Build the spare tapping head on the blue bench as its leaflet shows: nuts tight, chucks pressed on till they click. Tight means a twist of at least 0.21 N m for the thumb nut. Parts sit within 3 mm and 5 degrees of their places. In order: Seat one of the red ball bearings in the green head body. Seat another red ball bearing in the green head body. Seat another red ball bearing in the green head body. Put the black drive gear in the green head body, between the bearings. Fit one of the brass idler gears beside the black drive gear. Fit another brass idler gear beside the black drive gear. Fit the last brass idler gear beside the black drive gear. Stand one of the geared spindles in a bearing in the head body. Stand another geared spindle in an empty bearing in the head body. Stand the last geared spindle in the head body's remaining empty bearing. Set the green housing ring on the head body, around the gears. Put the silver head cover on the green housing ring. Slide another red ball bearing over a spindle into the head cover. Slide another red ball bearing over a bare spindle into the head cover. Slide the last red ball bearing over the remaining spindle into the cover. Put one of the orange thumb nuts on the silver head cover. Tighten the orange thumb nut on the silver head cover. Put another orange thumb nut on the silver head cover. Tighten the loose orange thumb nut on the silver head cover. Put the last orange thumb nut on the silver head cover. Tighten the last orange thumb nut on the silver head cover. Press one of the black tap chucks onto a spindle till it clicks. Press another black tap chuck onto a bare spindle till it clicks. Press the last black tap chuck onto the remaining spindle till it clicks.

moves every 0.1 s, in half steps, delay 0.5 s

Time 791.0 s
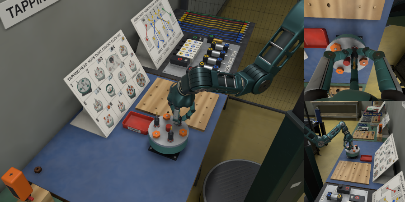C543 R525683426499600500560500420013t500486651i513508651m487507651e592647439

Rt500499500
Rt500499500i501501500m499501500
Rt500498500i501501500m499501500
Rt500497500i503502500m497502500
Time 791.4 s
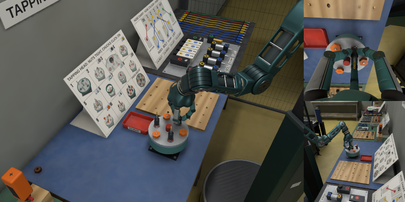C543 R525683426499600500560500420014t500485651i513508651m487508652e592647439

Rt500497499m497502499
Rt500498500i501501500m497502500
Rt500498500i501501500
R500496500500498500500t500498501i501501501
